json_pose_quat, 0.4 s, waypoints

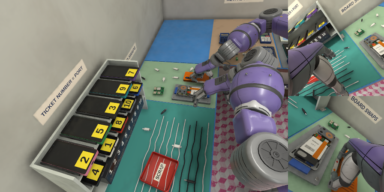R 488 -254 23, 0 0 -100, 100 -4 0, 25, tips 17 19 107, 17 73 108, 6 44 69, -10 41 62. L 445 9 172, 0 0 -100, -100 0 0, 96, tips 15 12 123, 21 -106 124, 4 -106 125, -13 -107 122. Base. Camera 500 504 719, 28 -64 -71, -96 -25 -15
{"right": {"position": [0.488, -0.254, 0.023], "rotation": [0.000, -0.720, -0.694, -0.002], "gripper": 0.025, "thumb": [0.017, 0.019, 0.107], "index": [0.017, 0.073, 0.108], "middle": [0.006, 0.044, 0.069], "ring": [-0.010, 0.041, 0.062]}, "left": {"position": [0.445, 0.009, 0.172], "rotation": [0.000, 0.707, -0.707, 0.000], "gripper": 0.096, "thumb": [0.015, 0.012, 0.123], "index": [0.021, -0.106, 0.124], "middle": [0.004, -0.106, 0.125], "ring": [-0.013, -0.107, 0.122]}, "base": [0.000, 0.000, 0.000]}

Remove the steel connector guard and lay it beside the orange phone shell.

{"right": {"position": [0.488, -0.254, -0.006], "rotation": [-0.001, -0.724, -0.690, -0.002], "gripper": 0.010, "thumb": [0.017, 0.022, 0.105], "index": [0.017, 0.067, 0.106], "middle": [0.006, 0.044, 0.067], "ring": [-0.010, 0.041, 0.060]}}
